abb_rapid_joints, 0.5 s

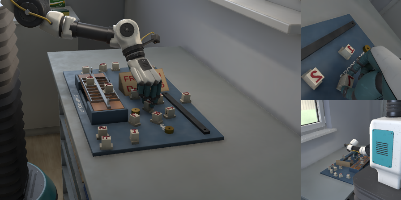R joints 45 12 37 -23 -61 60, 614 -446 41, 0 0 -100, 51 -86 0, 9, tips 15 28 124, 15 62 125, 7 44 69, -10 40 61, -21 39 55. Torso joints 412. Base. Camera 427 -1546 548, 16 90 -41, 99 -15 5
MoveAbsJ [45.1,12.4,37.1,-22.9,-60.6,60.1], vmax, fine, tool0;
g_MoveTo 9.4;
Set_thumb [14.9,28.3,124.2];
Set_index [15.4,61.5,125.2];
Set_middle [6.7,43.9,69.1];
Set_ring [-9.8,40.2,61.0];
Set_little [-20.8,39.4,55.1];
Set_torso [411.6];
Set_base [0.0,0.0,0.0];

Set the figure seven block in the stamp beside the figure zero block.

MoveAbsJ [42.3,13.4,54.4,-19.3,-73.1,53.0], vmax, fine, tool0;
g_MoveTo 0.0;
Set_thumb [16.9,42.2,120.2];
Set_index [17.4,47.5,121.2];
Set_middle [6.8,44.0,63.8];
Set_ring [-9.8,41.1,57.3];
Set_little [-21.3,40.7,51.3];
Set_base [0.1,0.1,0.0];
